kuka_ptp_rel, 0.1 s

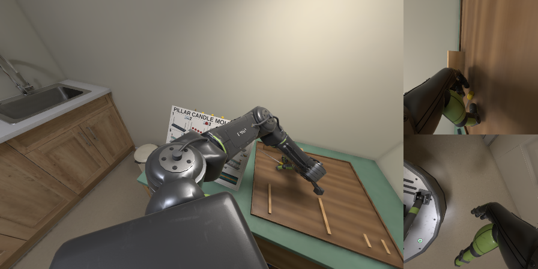R joints 19 27 -108 30 106 -22 22, 123 -333 437, -71 23 -67, 61 -28 -74, 96, tips 15 -12 123, 21 106 124, 4 106 125, -13 107 122, -28 104 102. L joints 82 30 -122 69 44 -77 71, 573 372 831, -24 59 -77, -92 -38 0, 23, tips 16 -21 106, 17 -73 107, 6 -43 74, -10 -40 66, -21 -39 60. Torso joints 451. Base. Head 73 42. Camera 47 80 1427, 22 71 -67, 96 -29 0

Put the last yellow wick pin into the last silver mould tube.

R: PTP_REL {A1 -0.01, A2 -0.02, A3 0.04, A4 -0.05, A5 0.03, A6 -0.02, A7 -0.07}
L: PTP_REL {A1 -0.13, A2 -0.06, A3 0.01, A4 -0.14, A5 -0.05, A6 0.07, A7 0.02}
L: GRIP(22.7)
